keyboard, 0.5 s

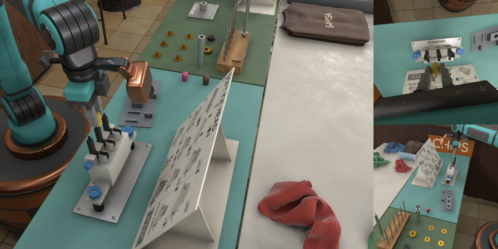R -203 536 567, 2 100 2, 12 -3 99, 22. Camera 1572, 0 70 71, 100 0 0

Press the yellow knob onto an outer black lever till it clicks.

> a11 f11 s11 e4 x22
